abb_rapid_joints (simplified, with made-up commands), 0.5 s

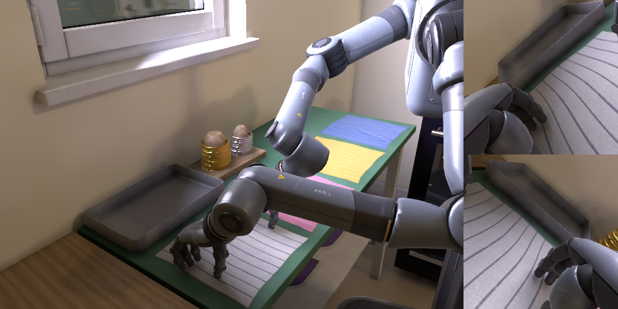R joints 72 -8 -89 65 -146 85 -71, 415 210 799, 2 -1 -100, 98 -21 2, 49, tips 16 14 124, 27 80 125, 6 80 124, -16 80 121. L joints -14 35 6 109 48 -59 -19, 470 403 802, 2 -1 -100, -95 32 -2, 49, tips 17 -14 124, 27 -80 125, 6 -80 124, -16 -81 121. Torso joints 690. Base. Camera 182 950 1344, 34 -84 -43, -93 -36 -3
T_ROB_R: MoveAbsJ [72.1,-8.2,-88.6,65.1,-145.8,85.2,-70.9], v10, fine, tool0;
T_ROB_R: g_MoveTo 49.4;
T_ROB_R: Set_thumb [16.5,14.0,123.6];
T_ROB_R: Set_index [26.5,79.8,125.0];
T_ROB_R: Set_middle [5.6,80.0,124.4];
T_ROB_R: Set_ring [-15.6,80.4,120.9];
T_ROB_L: MoveAbsJ [-14.2,35.1,5.5,109.0,48.2,-58.5,-19.0], v10, fine, tool0;
T_ROB_L: g_MoveTo 49.2;
T_ROB_L: Set_thumb [17.2,-14.1,123.8];
T_ROB_L: Set_index [26.5,-79.6,124.6];
T_ROB_L: Set_middle [5.6,-80.0,124.4];
T_ROB_L: Set_ring [-15.6,-80.6,121.1];
Set_torso [689.7];
Set_base [0.0,0.0,0.0];

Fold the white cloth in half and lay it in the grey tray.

T_ROB_R: MoveAbsJ [71.7,-8.7,-89.0,63.9,-146.0,84.5,-71.0], v10, fine, tool0;
T_ROB_R: g_MoveTo 49.7;
T_ROB_R: Set_thumb [16.5,13.7,123.7];
T_ROB_R: Set_index [26.7,80.0,125.0];
T_ROB_R: Set_ring [-15.9,80.2,120.8];
T_ROB_L: MoveAbsJ [-13.8,34.9,5.1,107.6,48.2,-57.6,-19.8], v20, fine, tool0;
T_ROB_L: g_MoveTo 49.5;
T_ROB_L: Set_thumb [17.2,-13.8,123.8];
T_ROB_L: Set_index [26.4,-79.7,124.2];
T_ROB_L: Set_middle [5.6,-80.1,124.0];
T_ROB_L: Set_ring [-15.9,-80.4,121.1];
